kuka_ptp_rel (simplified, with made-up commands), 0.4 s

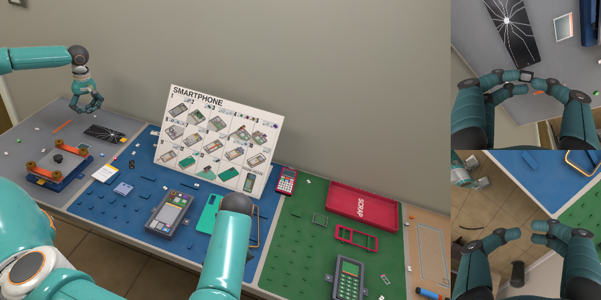R joints 127 107 -95 114 105 -86 55, 432 -397 110, 1 0 -100, 93 -37 1, 14, tips 0 -16 130, 12 15 131, -12 15 130. L joints 119 92 -92 86 105 -87 17, 528 446 94, -2 1 -100, -100 3 2, 9, tips 0 16 130, 12 -16 131, -12 -3 129. Torso joints 377. Base. Camera 58 -652 881, 59 48 -65, 69 -72 9

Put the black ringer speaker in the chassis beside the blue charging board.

R: PTP_REL {A1 0.11, A2 0.03, A3 0.08, A4 0.01, A5 0.04, A6 -0.12, A7 0.02}
L: PTP_REL {A1 2.61, A2 -3.39, A3 1.16, A4 13.42, A5 -0.15, A6 1.06, A7 22.61}
L: GRIP(0.0)
